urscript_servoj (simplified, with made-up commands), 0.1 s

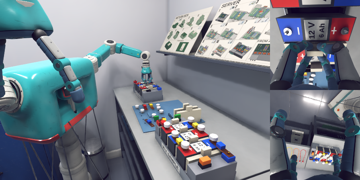R joints 122 88 -87 89 -61 115 121, 388 -418 1275, -1 0 -100, 0 100 0, 126, tips 0 -73 123, 72 0 123, 0 72 123, -72 0 123. L joints 79 110 -95 98 -74 71 76, 340 605 988, 2 0 -100, 25 97 1, 17, tips 0 15 122, 15 0 123, 0 -16 122, -15 0 122. Torso joints 461. Base. Camera 587 -578 1341, -27 91 -32, 96 27 -7
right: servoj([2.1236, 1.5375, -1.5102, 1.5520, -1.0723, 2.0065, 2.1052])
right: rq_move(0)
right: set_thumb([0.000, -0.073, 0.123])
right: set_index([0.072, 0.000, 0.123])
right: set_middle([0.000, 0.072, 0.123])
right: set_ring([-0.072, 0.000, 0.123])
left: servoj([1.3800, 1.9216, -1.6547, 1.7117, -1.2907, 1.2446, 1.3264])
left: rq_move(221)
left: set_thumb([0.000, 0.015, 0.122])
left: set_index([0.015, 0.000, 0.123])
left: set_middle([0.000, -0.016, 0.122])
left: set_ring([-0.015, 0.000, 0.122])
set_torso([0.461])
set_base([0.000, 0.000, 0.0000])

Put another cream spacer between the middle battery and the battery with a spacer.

left: servoj([1.3609, 1.8944, -1.6652, 1.6799, -1.2734, 1.2330, 1.3084])
left: rq_move(250)
left: set_thumb([0.000, -0.003, 0.111])
left: set_index([-0.015, 0.000, 0.101])
left: set_middle([0.000, 0.014, 0.102])
left: set_ring([0.014, 0.000, 0.102])
